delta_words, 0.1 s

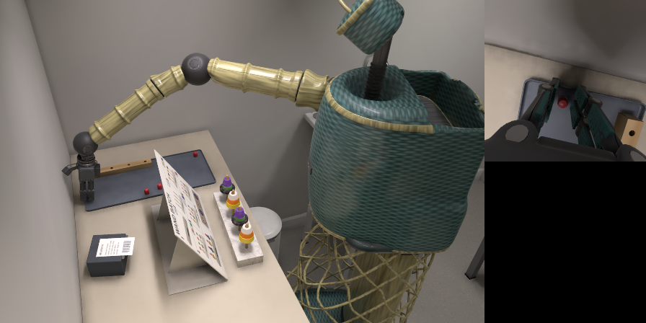R -590 1144 1264, -17 98 -5, -28 0 96, 31. Base. Camera 2058, 1 61 79, 100 -1 0

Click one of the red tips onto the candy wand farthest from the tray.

R down 2 away 1 B500500500
